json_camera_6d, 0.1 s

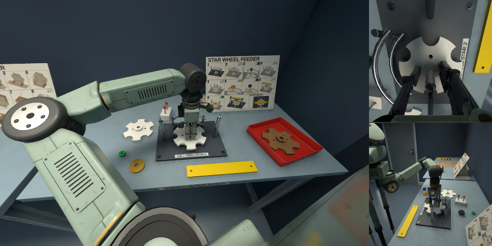R 23 39 544, 0 73 69, 7 69 -72, 44. Base. Head -25 43. Camera 462, 0 -73 -69
{"arm": {"position": [0.023, 0.039, 0.544], "rotation": [0.997, -0.052, 0.052, 0.073, 0.687, -0.723], "gripper": 0.044}, "base": [0.000, 0.000, 0.000], "head": [-0.440, 0.758]}

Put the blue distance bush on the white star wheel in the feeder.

{"arm": {"position": [0.023, 0.037, 0.542], "rotation": [0.997, -0.052, 0.052, 0.073, 0.687, -0.723], "gripper": 0.051}, "base": [0.000, 0.000, 0.000], "head": [-0.440, 0.758]}
